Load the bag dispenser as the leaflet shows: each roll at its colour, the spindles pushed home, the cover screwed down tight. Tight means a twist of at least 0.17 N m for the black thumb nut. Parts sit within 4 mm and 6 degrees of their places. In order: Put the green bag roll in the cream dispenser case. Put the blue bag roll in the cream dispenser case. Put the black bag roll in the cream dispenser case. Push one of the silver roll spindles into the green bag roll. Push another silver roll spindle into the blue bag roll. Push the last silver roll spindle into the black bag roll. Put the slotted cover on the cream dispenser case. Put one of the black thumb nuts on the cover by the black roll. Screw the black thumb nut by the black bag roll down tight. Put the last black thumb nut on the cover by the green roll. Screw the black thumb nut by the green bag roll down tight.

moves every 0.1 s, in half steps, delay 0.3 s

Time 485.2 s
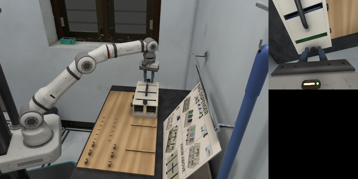C531 R525656530499600499400499501033e439608496

R500498500500390500500
R499500498500390500500
R499500498500390500500
R500500500500390500500
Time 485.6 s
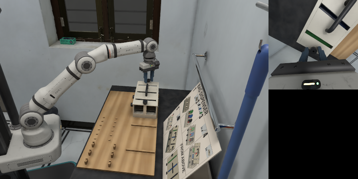C531 R525656530499600499425499434033e439608496

R500500500500388500500
R500498500500388500500
R500498500500390500500
R500500500500390500500
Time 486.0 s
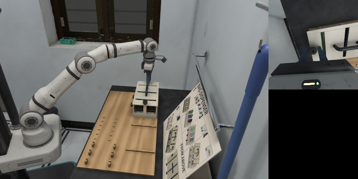C531 R524656530499600499499499400033e439608496

R500500500500390500500
R500500500500390500500
R498500501499388498500
R497498499499388498500
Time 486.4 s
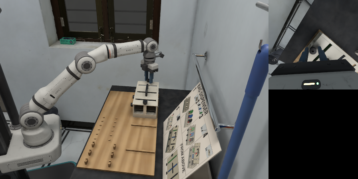C531 R525656530499600500573500432033e439608496

R500498500500390500500
R502500499500390500500
R500500500500390500500
R497498499499390498500
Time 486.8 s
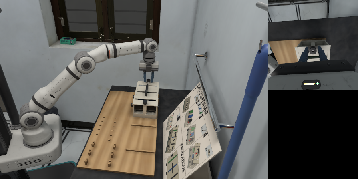C531 R524655530499600499600501509033e439608496

R500500500500388500500
R500500500500388500500
R500500500500390500500
R498498501500398500500
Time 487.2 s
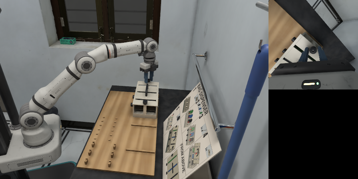C531 R524656530499600499560501580033e439608496

R500500500500436500500
R500500500500476500500
hold
R500498500500502500484
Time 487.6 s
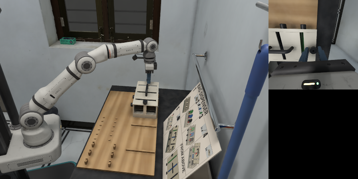C531 R524656530499600499485501599033e439608496

hold
hold
hold
R499500498500508500500
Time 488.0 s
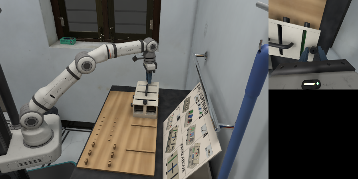C531 R524656530499600499484501599028e440608496

R499500498500546500493
R499500498500588500504
R499500498500606500500
R500500500500610500500
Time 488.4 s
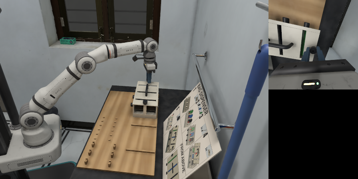C531 R524656530499600499491500600023e439608496

R500500500500610500500
R500500500500610500500
R500500500500612500500
R501500502500612500500
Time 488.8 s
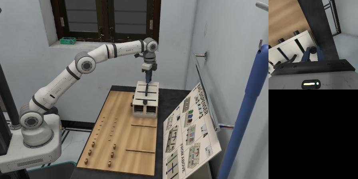C531 R524656530499600499564501577023e439608496

R501500502500610500500
R501500502500610500500
R503500501500610500500
R503500501500610500500
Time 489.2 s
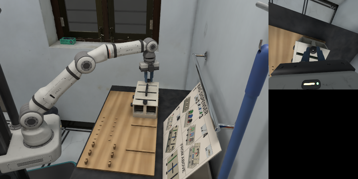C531 R524656530499600499600501504023e439608496

R503500501500612500500
R503498501499612498500
R503498501499610498500
R503498501499610498500
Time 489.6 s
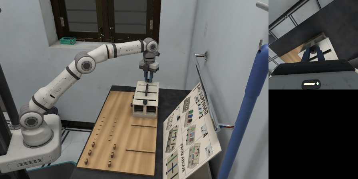C531 R524656530499600499570500429023e439608496

R503498501502612499500
R504498498501612497500
R504498498499610498500
R504498498500610500500
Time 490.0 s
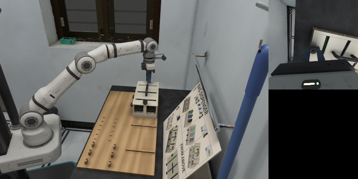C531 R524656530499600499483499401023e439608496

R504498498500612500500
R504498498499612498500
R504498498499610498500
R501498497499610498500
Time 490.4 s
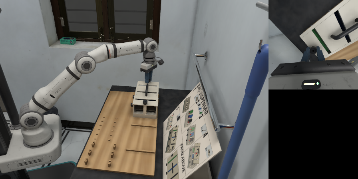C531 R524656531499600499422498438023e439608496

R501498497499612498500
R501498497499612498500
R501498497499610498500
R501498497499602498500
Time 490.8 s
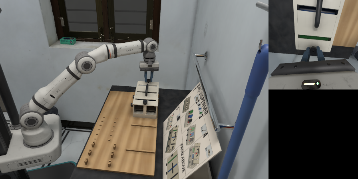C531 R524656531499600499401499516023e439608496

R501498497499564498500
R501498497500524500500
hold
hold
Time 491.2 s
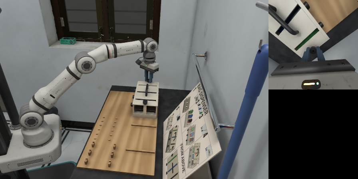C531 R524656531499600499440500580023e439608496

R499498498499500498515
R499498498499500498510
R499498498500498500500
hold
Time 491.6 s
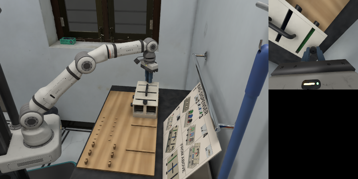C531 R524656531499600499444500583023e439608496

R500500500500492500500
R500500500500454500500
R500500500500412500500
R500500500500392500500
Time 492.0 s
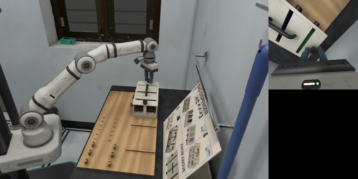C531 R524656530499600499443500582033e439608496

R500498500500390500500
R500498500500390500500
R500500500500388500500
R498500501500388500500
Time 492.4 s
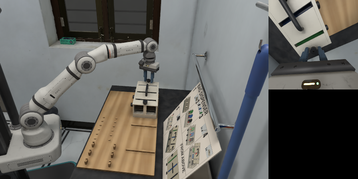C531 R524656530499600499402499522033e439608496

R498500501500390500500
R500500500500390500500
R500498500500390500500
R500498500500390500500
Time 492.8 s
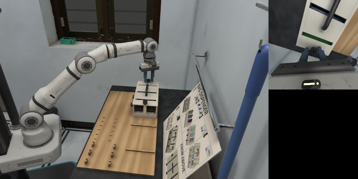C531 R524656530499600499413499451033e439608496

R500500500500388500500
R499500498500388500500
R499500498500390500500
R500498500499390498500
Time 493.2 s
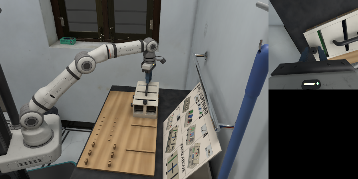C531 R524656530499600500478499402033e439608496

R500500500499390498500
R498500501500390500500
R500500500498388501500
R500500500498388501500
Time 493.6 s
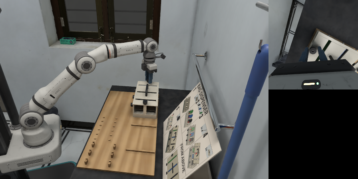C531 R525656530500600499558500418033e439607496

R500500500500390500500
R500498500500390500500
R500498500500390500500
R500500500500390500500
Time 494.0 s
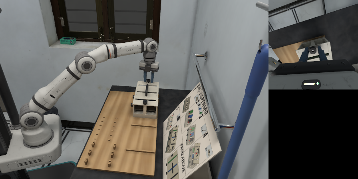C531 R524656530499600499599501488033e439608496

R499500498500388500500
R499498498500388500500
R500498500500390500500
R500500500500390500500
